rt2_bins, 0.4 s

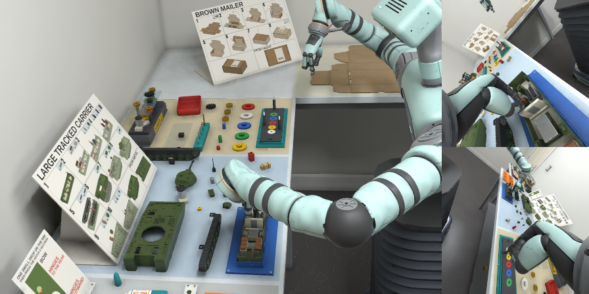R 387 -351 201, 0 0 -100, 54 84 0, 0, tips 18 37 68, 15 40 104, 5 36 62. L 538 192 57, 0 -2 -100, -6 100 -2, 0, tips 13 -33 104, 14 -46 104, 6 -38 53. Base. Camera 367 1271 919, 17 -84 -52, -98 -15 -9

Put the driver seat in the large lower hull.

0 128 128 128 128 128 128 255 128 128 128 128 128 128 128 128 128 128 128 127 128 128 128 255 129 129 129 128 127 129 128 128 128 128 128 128
